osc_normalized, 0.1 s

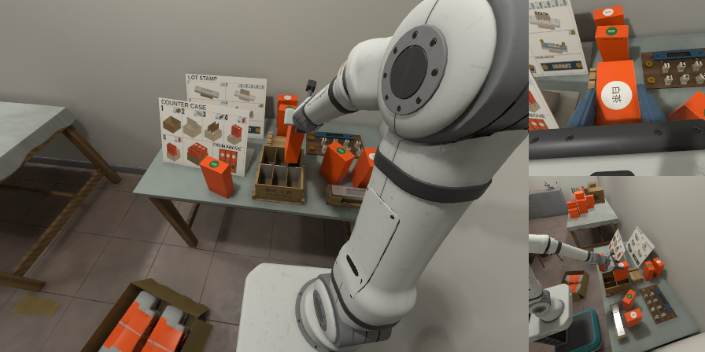R 617 87 307, 77 4 -63, 1 -100 -4, 50. Base. Camera -1 156 750, 62 5 -78, 8 -100 0

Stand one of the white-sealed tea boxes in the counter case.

[0.011, -0.027, -0.029, 0.001, 0.000, -0.022, 0.26, 0.000, 0.000, 0.000]
